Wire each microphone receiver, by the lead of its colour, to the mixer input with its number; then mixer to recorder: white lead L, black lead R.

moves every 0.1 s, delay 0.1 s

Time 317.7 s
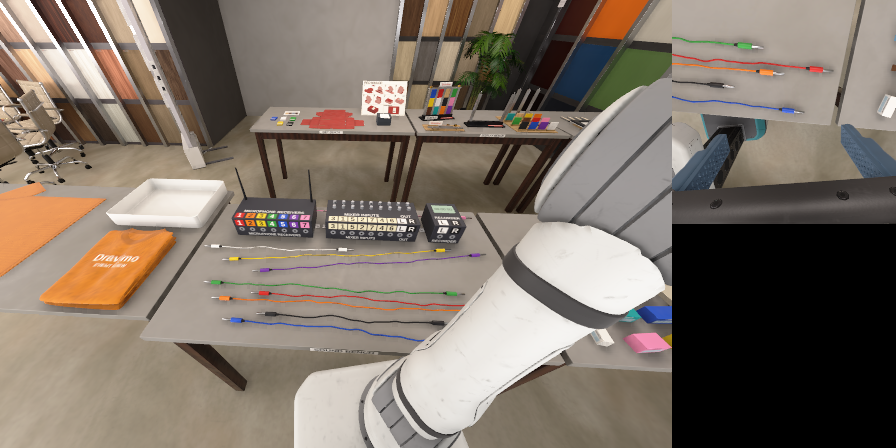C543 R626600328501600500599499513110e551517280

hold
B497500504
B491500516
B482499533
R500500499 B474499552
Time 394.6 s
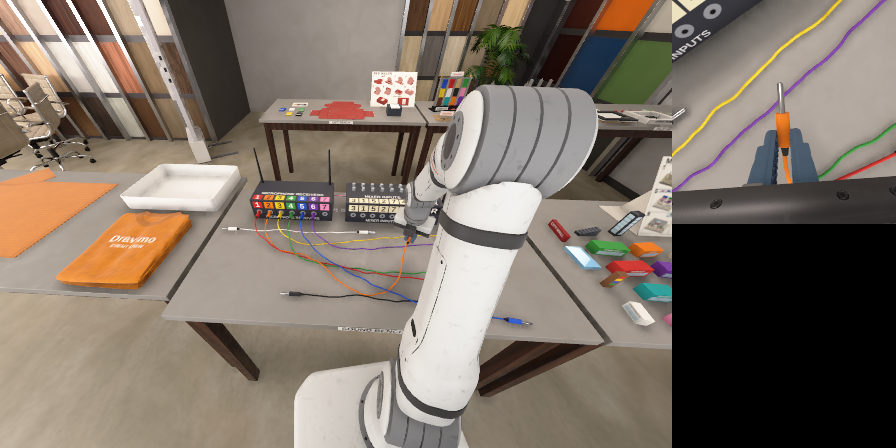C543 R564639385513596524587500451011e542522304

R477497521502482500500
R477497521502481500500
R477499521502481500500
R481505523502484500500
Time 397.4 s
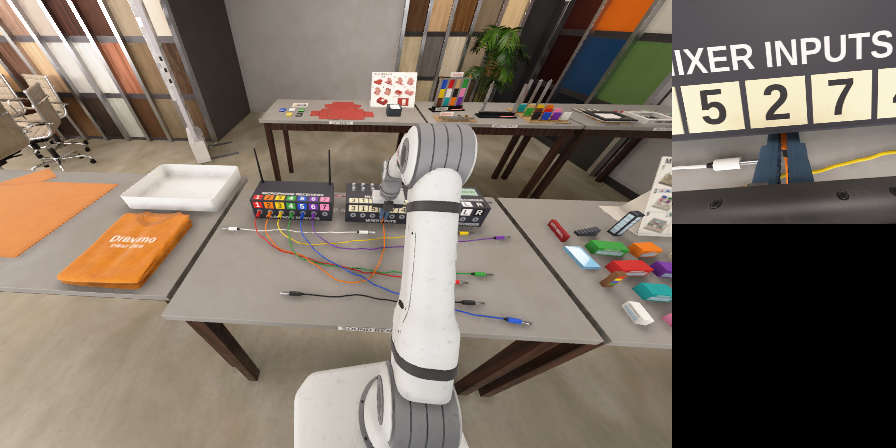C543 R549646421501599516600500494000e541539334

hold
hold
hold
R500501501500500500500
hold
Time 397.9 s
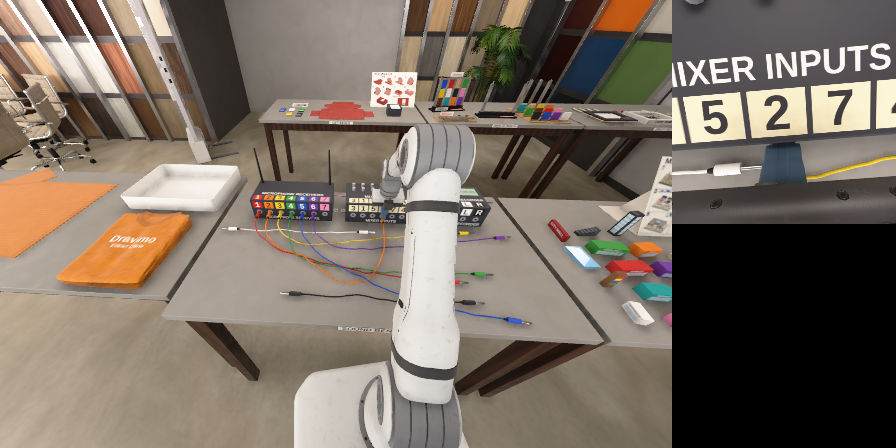C543 R550646422501599516600500494000e541540335

hold
hold
hold
R500495491506499500524
R500490482511499500500
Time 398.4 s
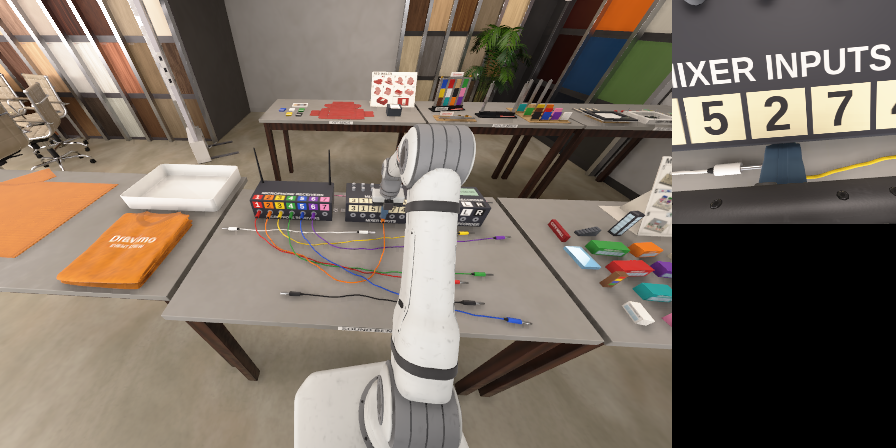C543 R549645421501598518600500495000e541538332

R500486475513499499500
R500487477512499499500
R500493486508499500500
hold
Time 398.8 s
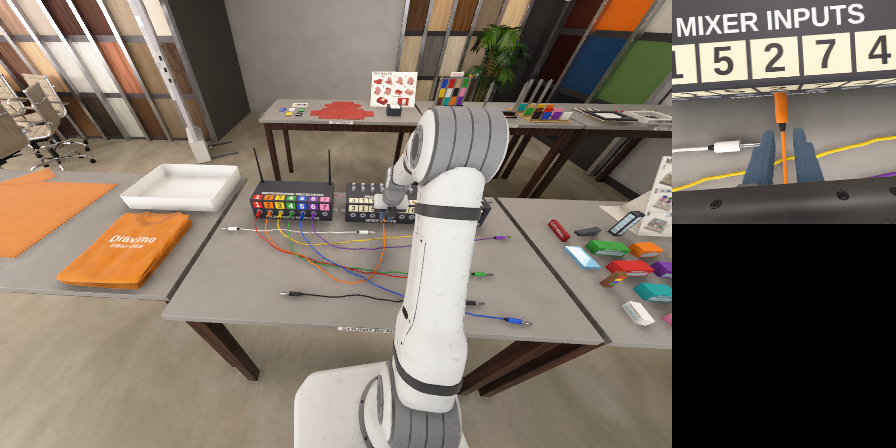C543 R549641413502594533600500496022e540530322

R500500500
hold
hold
hold
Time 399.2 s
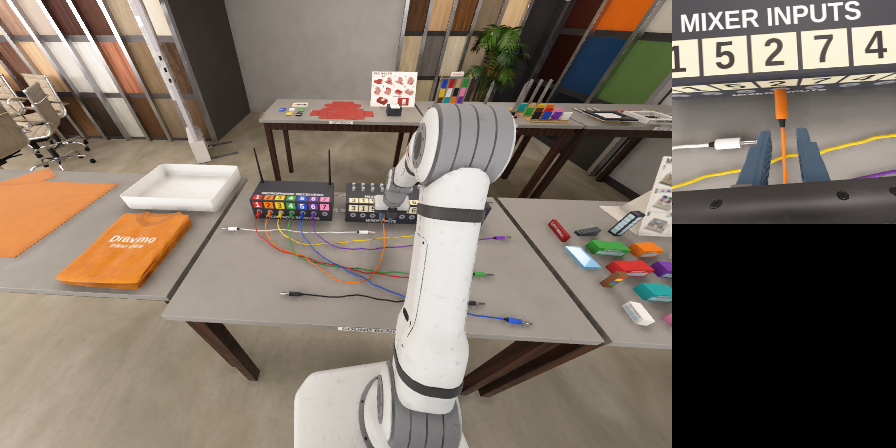C543 R549641412501594534600500496024e540529320

hold
R500507515503501500500
R500514528507502500500
R500520524506502500500
R500520510
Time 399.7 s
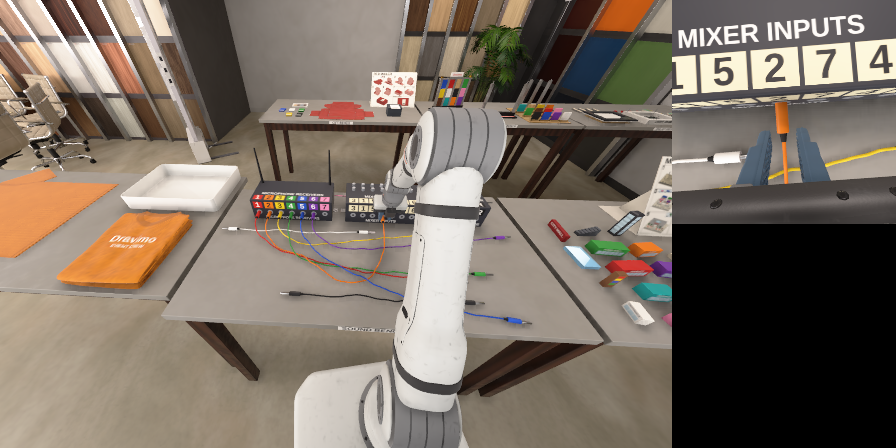C543 R549643418502592539600500495024e540532324

R500515502
R500511501
hold
hold
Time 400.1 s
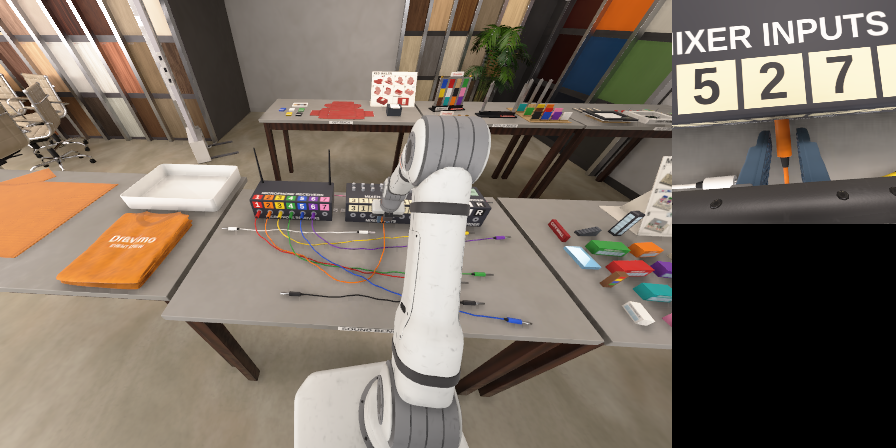C543 R549650421502591541600500494024e541535328

hold
R500500500500500499476
hold
hold
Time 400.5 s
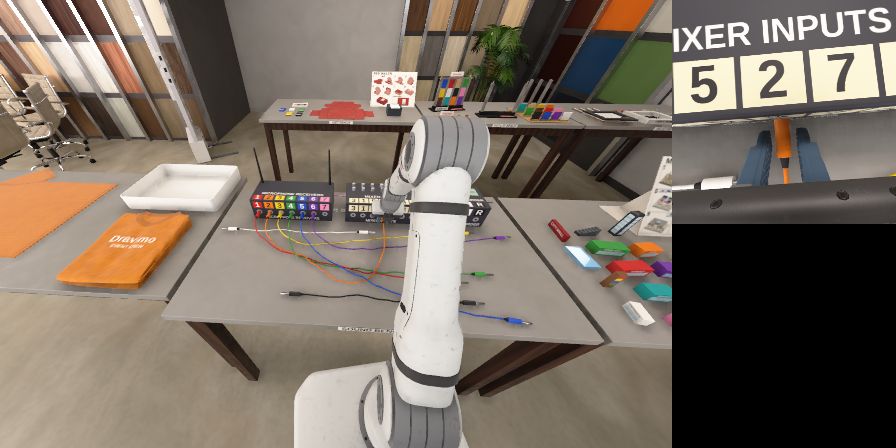C543 R549651421502591541600500494024e540535329

hold
hold
hold
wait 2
R500483497
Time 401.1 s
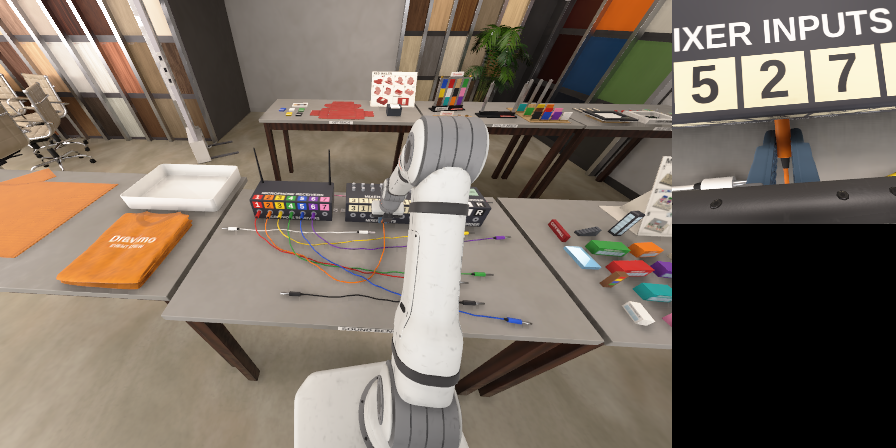C543 R549651421503591541600500494013e540535329

R500468492499500501500
R499463476499500501500
R498462459499500500500
R500496495500500500500
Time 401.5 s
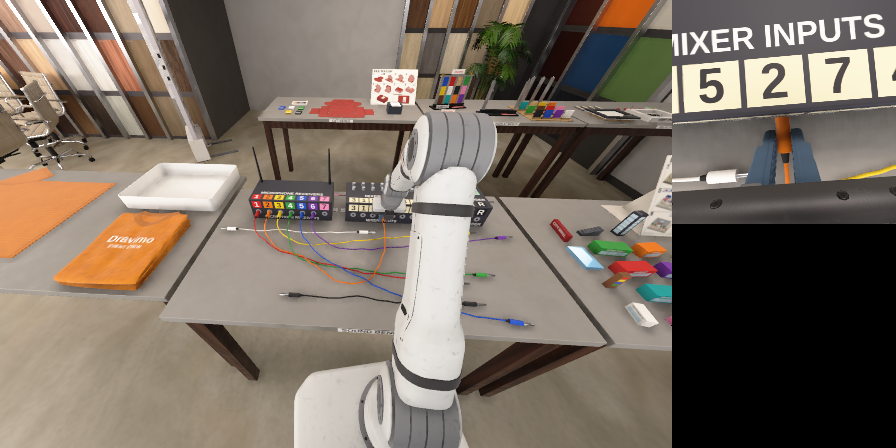C543 R549647417502592538600500494014e540533323

hold
hold
hold
hold
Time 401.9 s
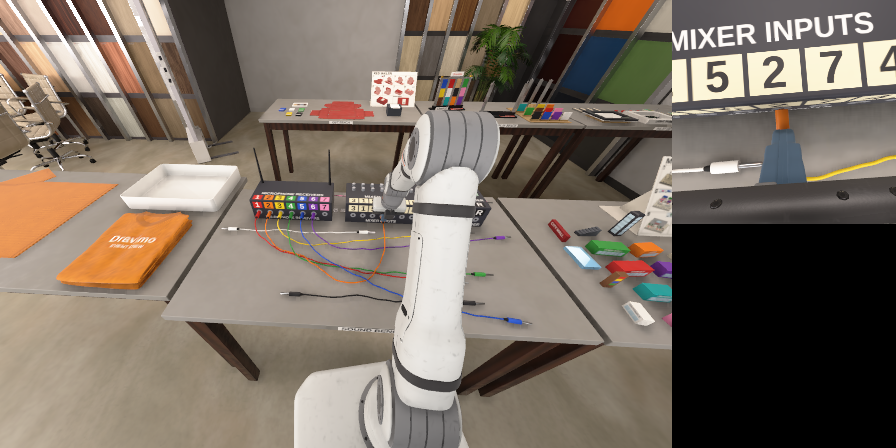C543 R549646418502592538600501495000e540533325

R499491495498500500524
R499482491496501500500
R499484493
R500494498498500500500
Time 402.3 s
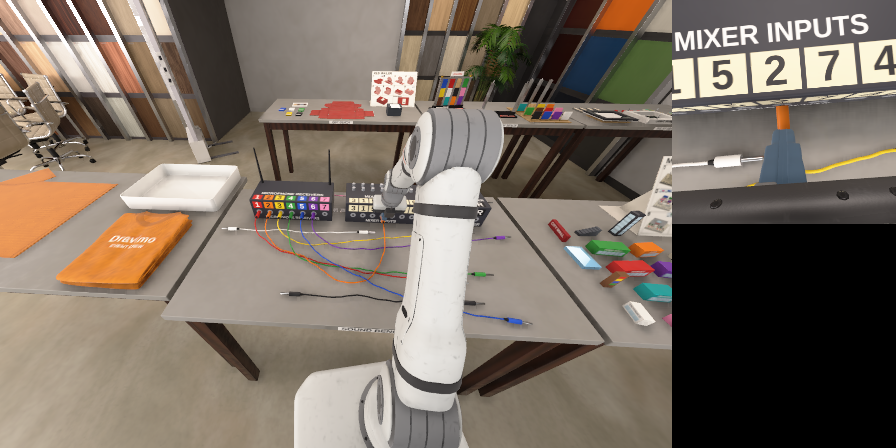C543 R549642416502593536600500494000e540531322

hold
R500500500
hold
hold
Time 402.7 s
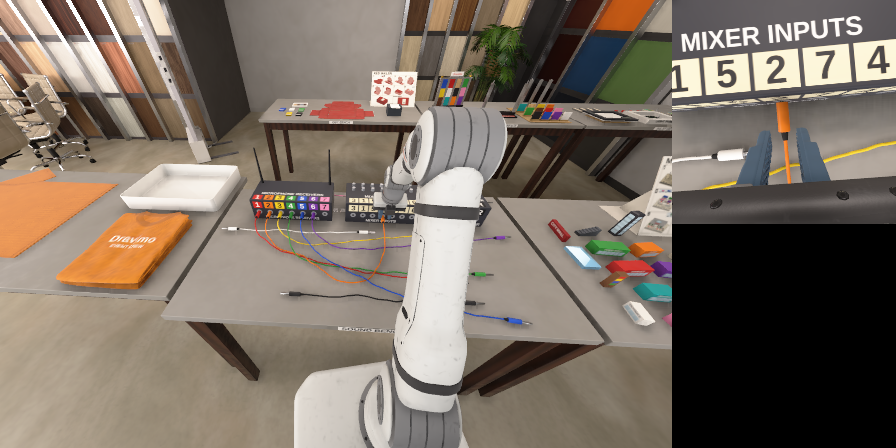C543 R549641416502594534600500494024e540531322

hold
R501507508503500500500
R502515515506500499500
R501519512
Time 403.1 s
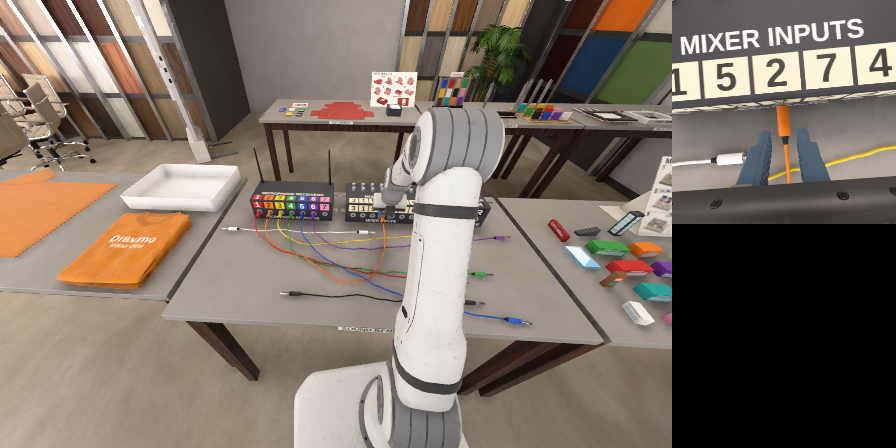C543 R549642418502593537600500494024e540531323

R500517505502499500500
R500513500
R501510500
R500505500
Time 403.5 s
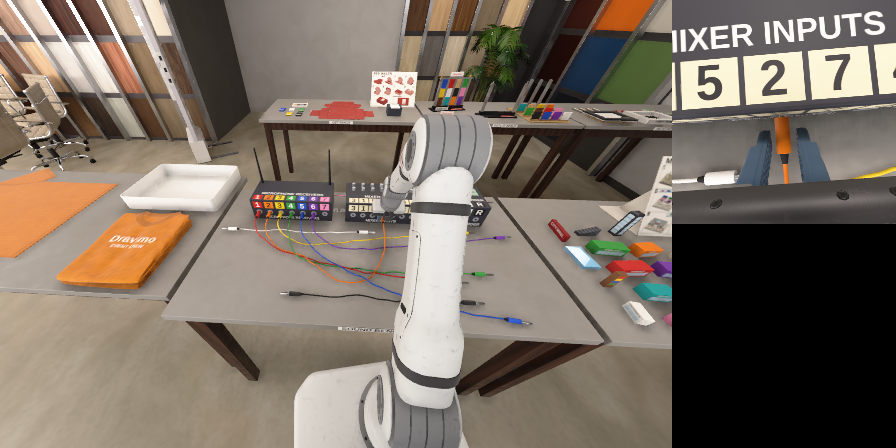C543 R549649420502592539600500495024e540534327

hold
hold
R500500500500500500476
hold
hold
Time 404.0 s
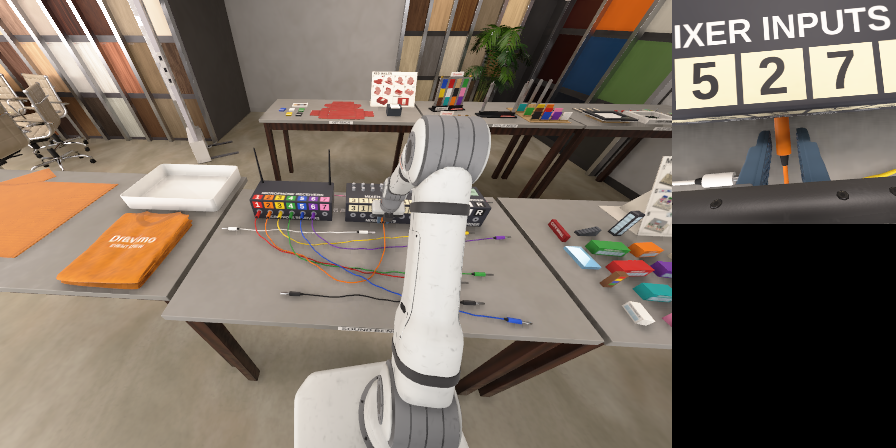C543 R549650420502592539600500495024e541535328

hold
hold
hold
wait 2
R500483497
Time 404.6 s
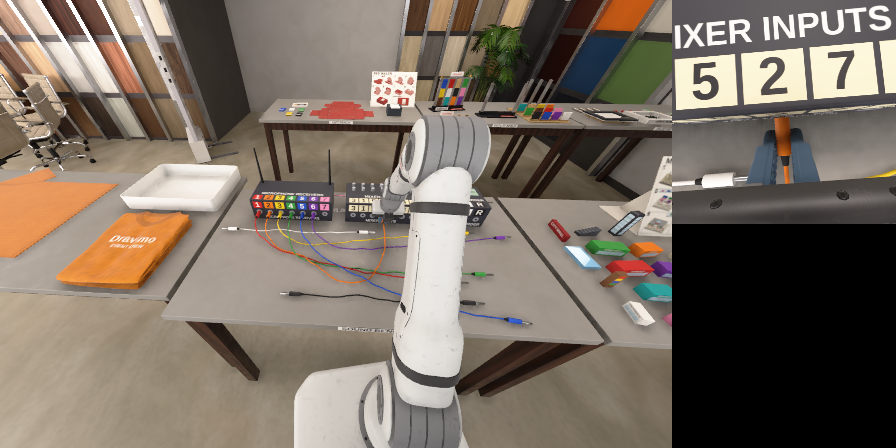C543 R549650420502592539600500495013e541535328

R500469492
R499463476500501500500
R498462460500501500500
R498486459498500500500
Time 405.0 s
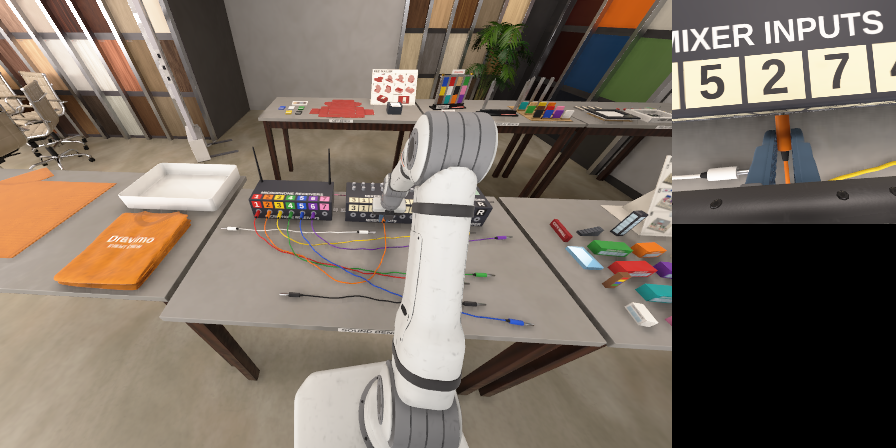C543 R549642414502592538600500494000e540528317

R499515479497500500500
R499517494497500500500
hold
hold
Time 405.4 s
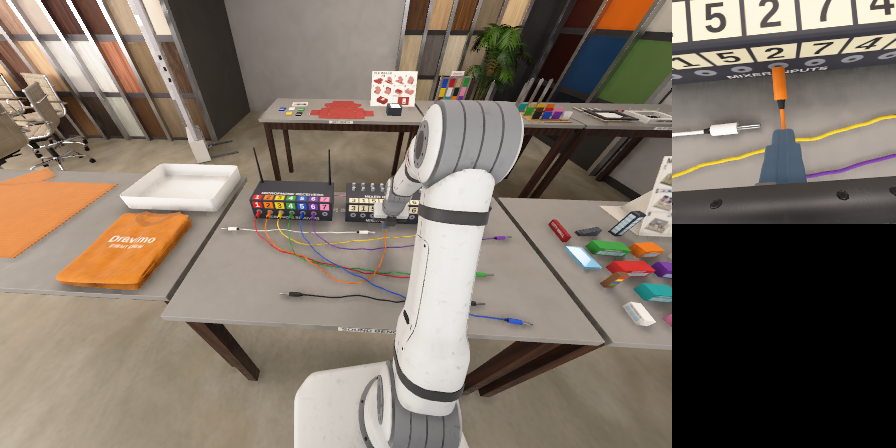C543 R549644406502593535600500494000e539528316

hold
R500496512500500500524
R500492523
R500492530499501500500
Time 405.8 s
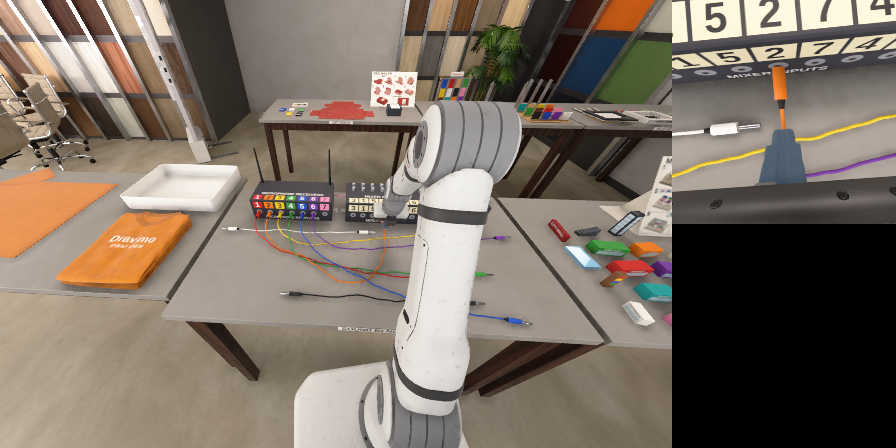C543 R549643409502593535600500494006e539529320

R500493528
R500495517
R500497506500500500500
hold
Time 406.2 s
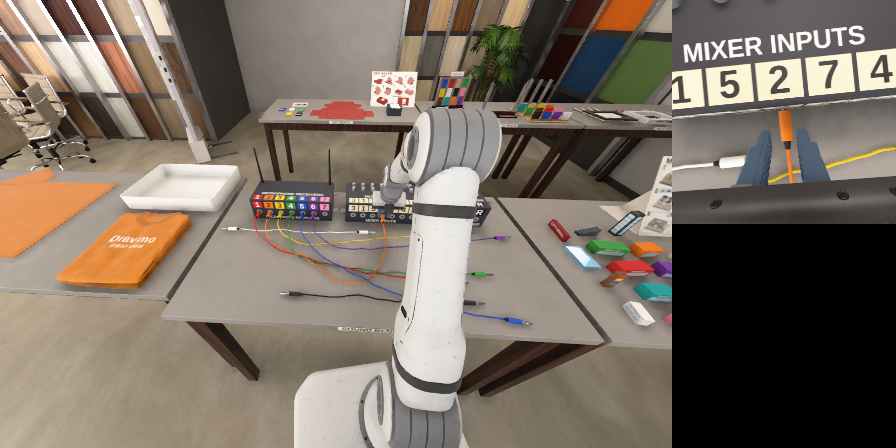C543 R549641418503594534600500493024e539532324

hold
R502508501501499500500
R503516502503498500500
R502518502
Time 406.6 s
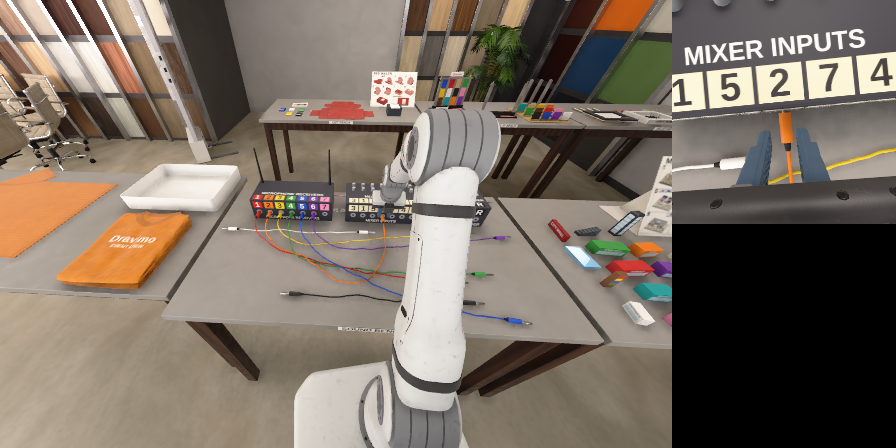C543 R549641419503594535600500493024e540532324

R501515501
R500512500
R500510500
R500505499
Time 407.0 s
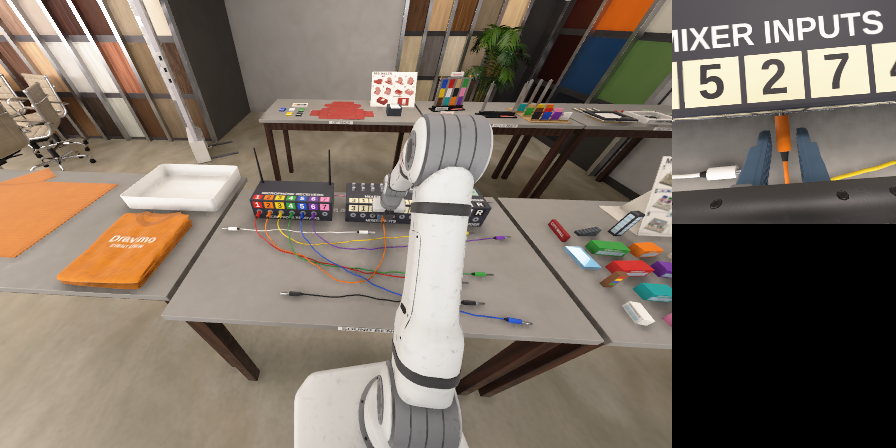C543 R549648419502593536600500494024e540534327

hold
hold
R500500500500500500476
hold
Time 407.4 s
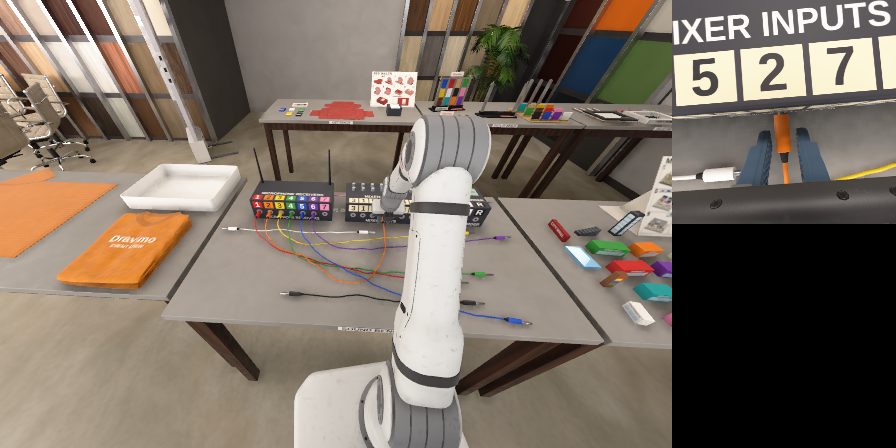C543 R549650419502593536600500494024e540535328

hold
hold
hold
hold
R500483498
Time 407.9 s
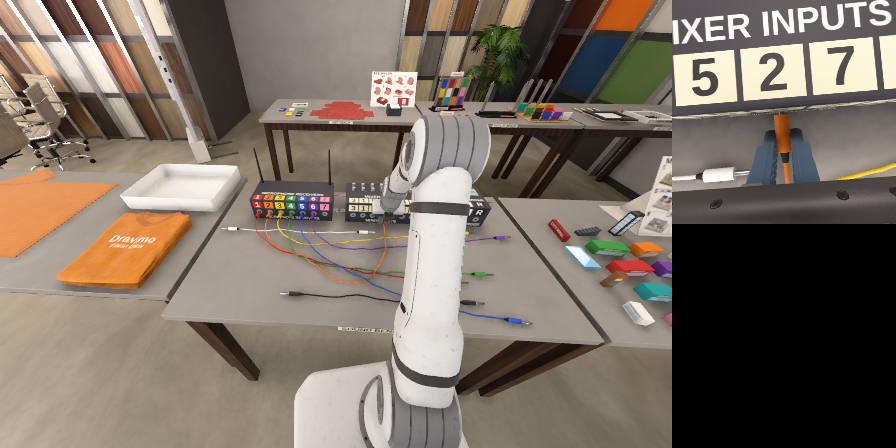C543 R549650419502593536600500494013e540535328

R500468493
R499462477500500500500
R498462461501501500500
R500498495500500500500
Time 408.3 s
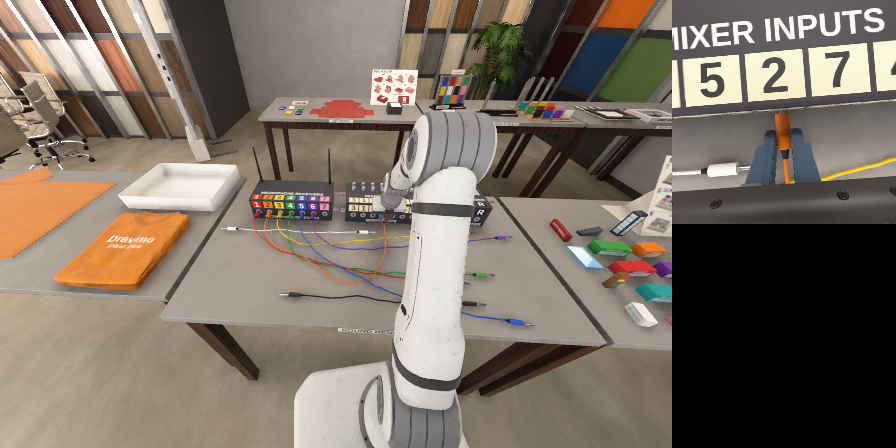C543 R549647417502594535600500494014e540533325

hold
hold
hold
hold
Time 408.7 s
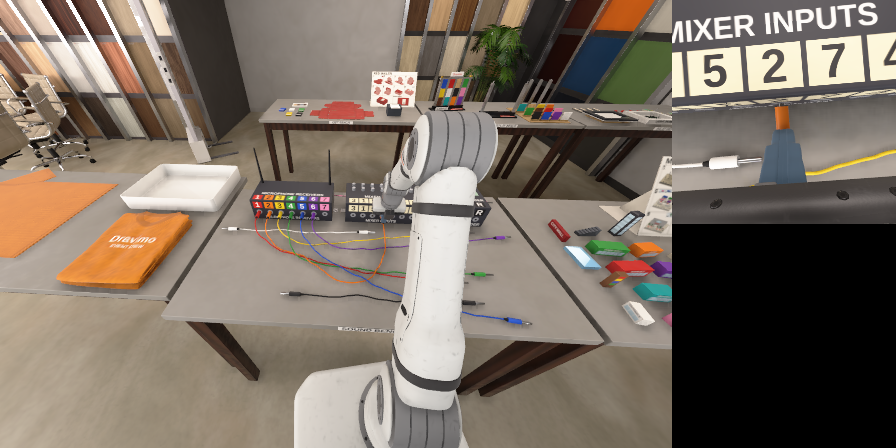C543 R549646417502594535600500494000e540533325

R500502502500500500524
hold
hold
hold
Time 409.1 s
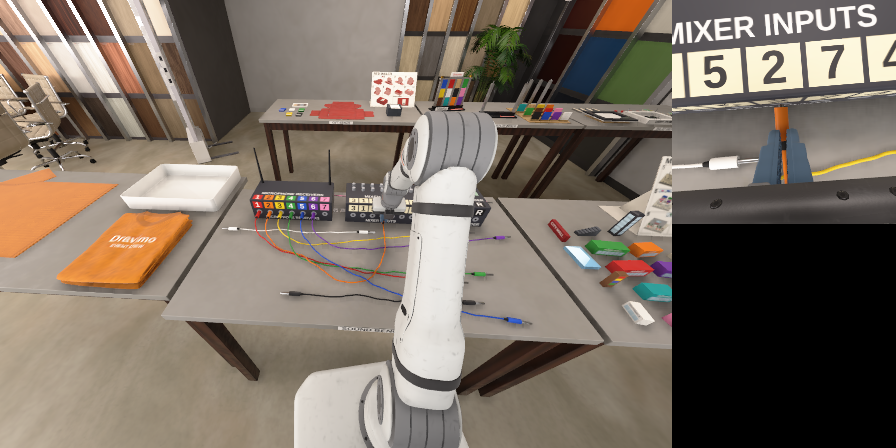C543 R549646417502594535600500494010e540533326

hold
R500499499
hold
hold
R500505502499500500500
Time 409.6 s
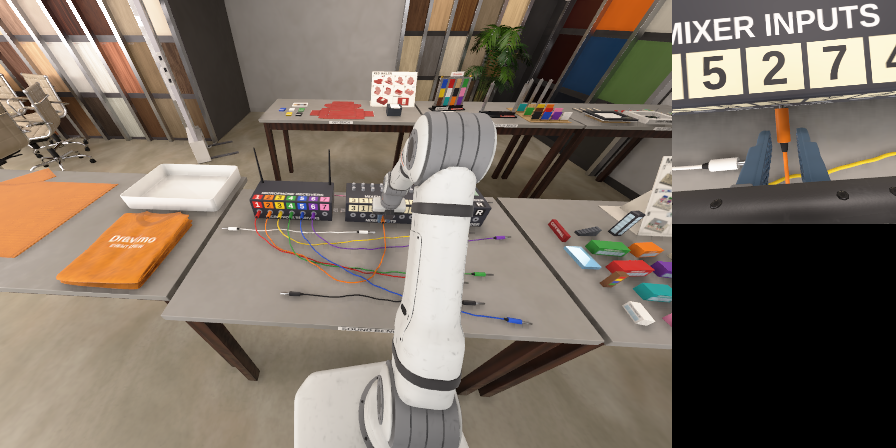C543 R549646417502594535600500494024e540533326

R500509503498500500476
R500508503
hold
hold
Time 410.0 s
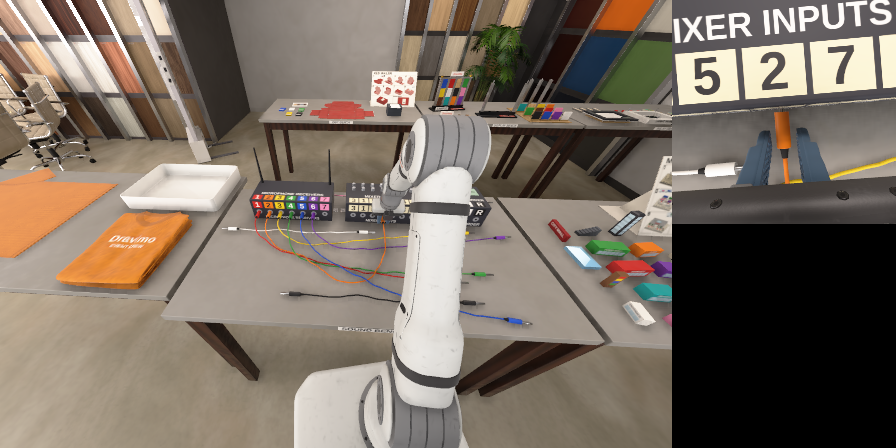C543 R549649418502594533600500495016e540535328

hold
hold
hold
R500499503
R501499507
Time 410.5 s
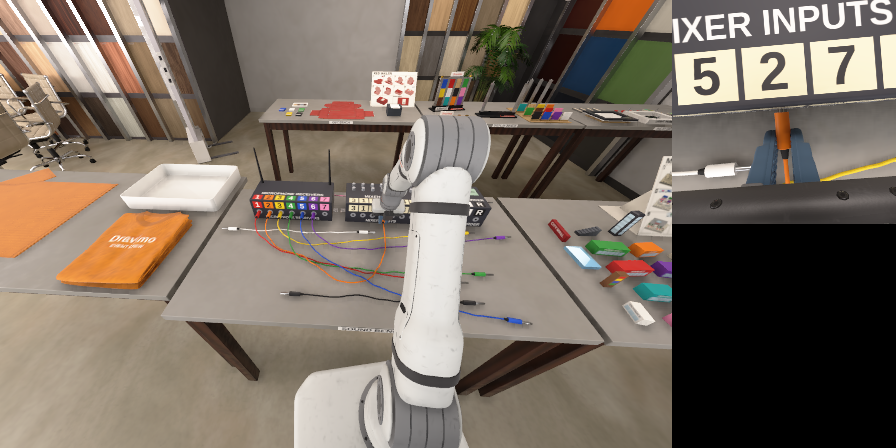C543 R549649418502594533600500494013e540535328

R501500511
R501500514
R501500512501501500500
hold
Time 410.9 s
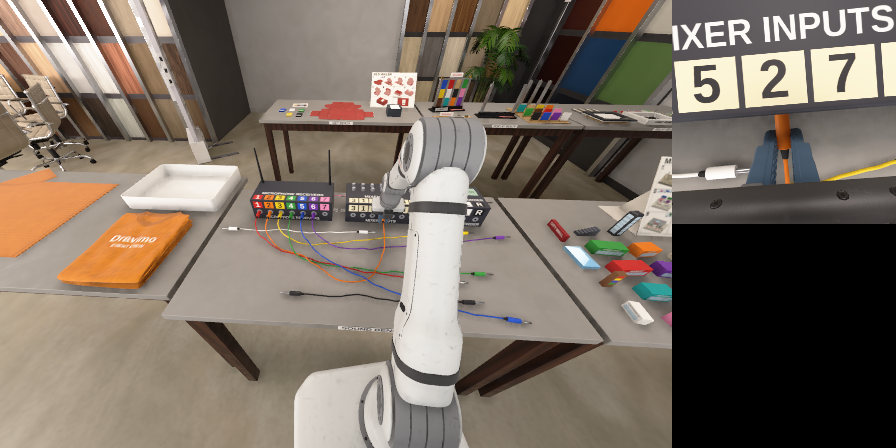C543 R549649420502595531600500494013e541536331

hold
R500500506
R500500500
R500500499
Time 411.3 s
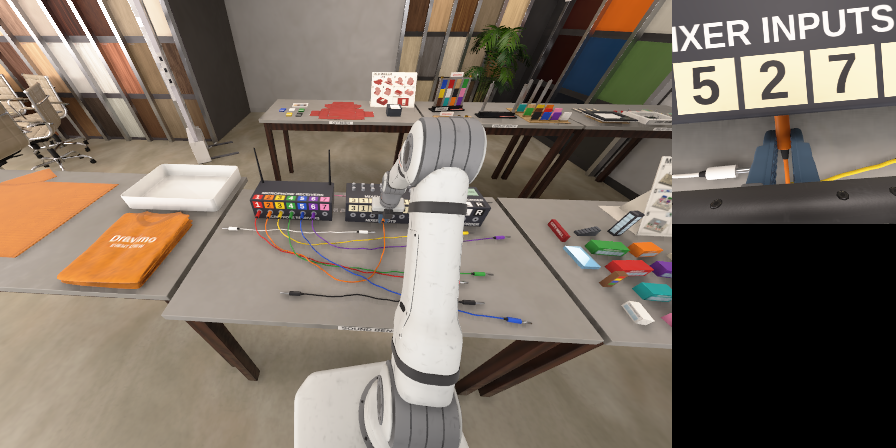C543 R549649419502595531600500494013e540536329

R500499499502500500511
hold
hold
hold
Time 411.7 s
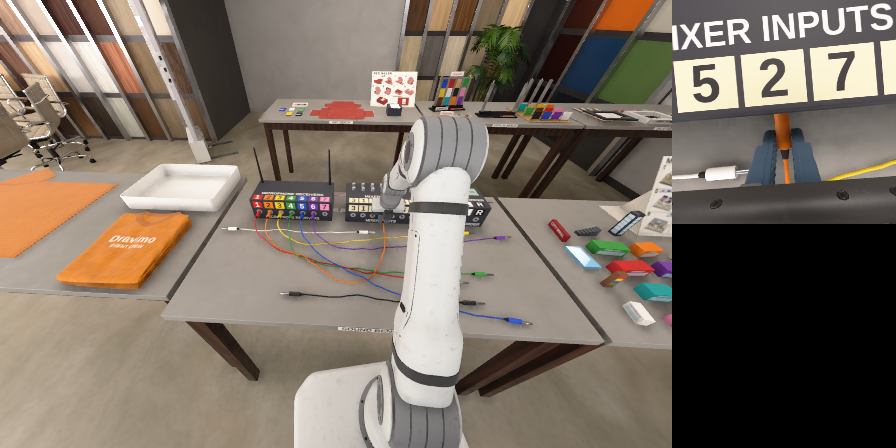C543 R549649419502595532600500494019e540535329

hold
hold
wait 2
R501482494500501500500
R504466486500503500500
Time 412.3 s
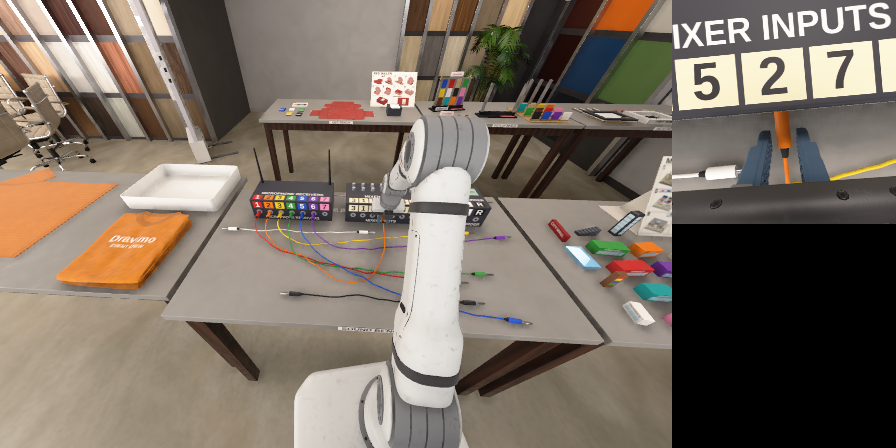C543 R549649419502594533600500494024e540535329

R510469478500510500500
R517485474500516500500
R520496475500519500500
R520498474500520500500
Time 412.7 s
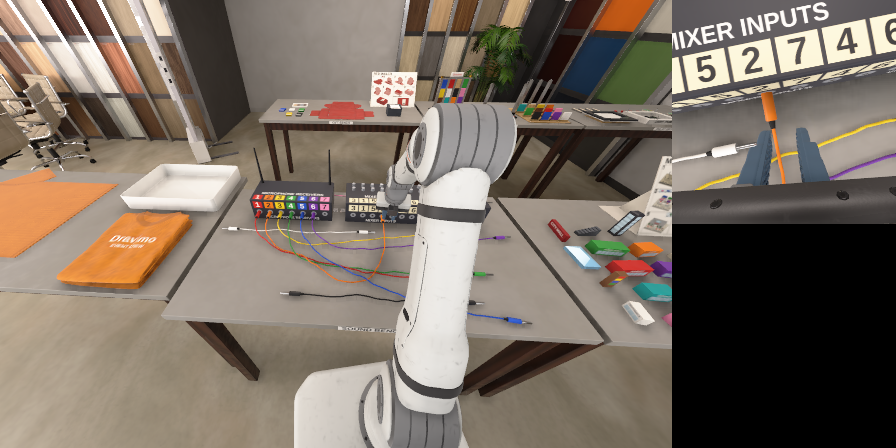C543 R553639411506594533598500481024e540528318

R520500474500520500500
R521502474500520500500
R521501474500520499500
R520501474499520499500
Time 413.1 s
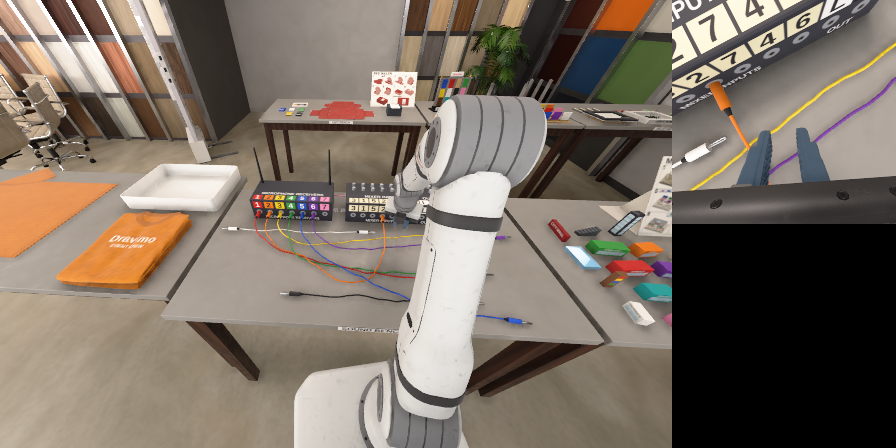C543 R562639400515594530588501453024e541525312

R520501474499520500500
R520501474500520500500
R520501473500519499500
R520501473500520499500
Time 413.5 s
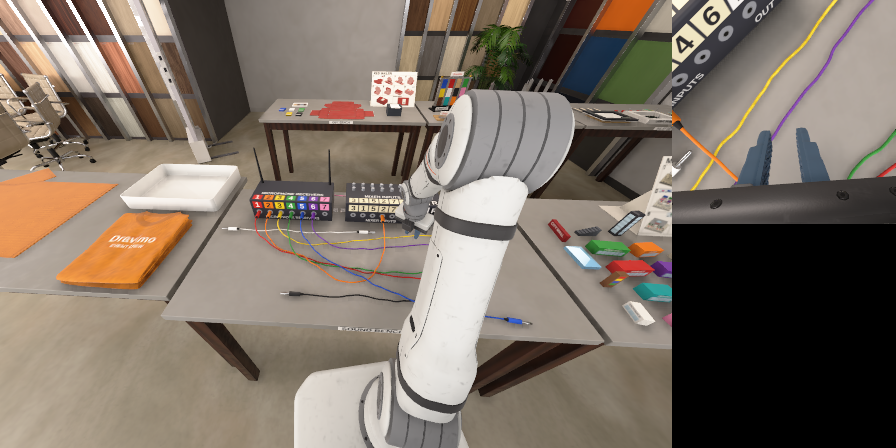C543 R570639389523594524571501430024e542523307

R520501473500520500500
R519500474500520500500
R519501473500520500500
R520501473500520499500
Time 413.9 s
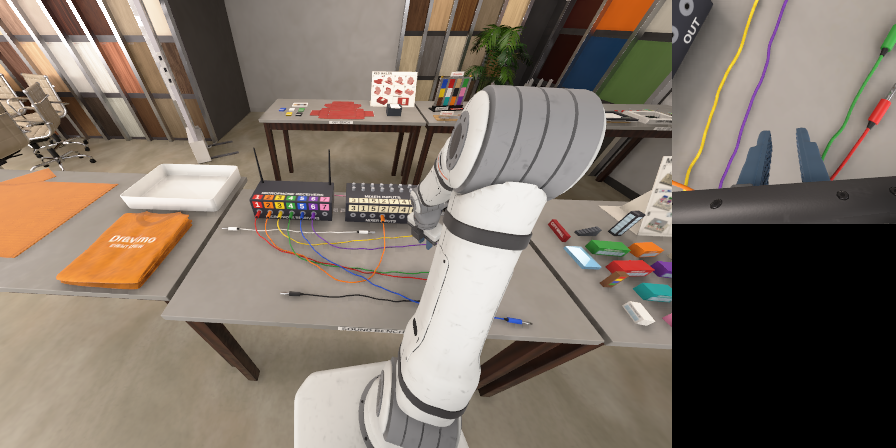C543 R579640377529594517548501412024e544521303

R520501473500519499500
R519500473499519500500
R519501473499520500500
R519502473500520499500
